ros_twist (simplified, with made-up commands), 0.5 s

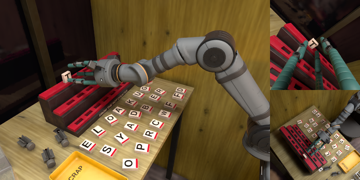R 873 160 192, 97 9 -23, 23 1 97, 50. Base. Camera 323 637 571, 41 -72 -55, -87 -50 0

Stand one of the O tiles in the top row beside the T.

twist: {linear: {x: -0.161, y: -0.017, z: -0.107}, angular: {x: 0.05, y: 0.62, z: 0.07}}
gripper: {position: 0.050}
cmd_vel: {linear: {x: 0.000, y: 0.000}, angular: {z: 0.000}}
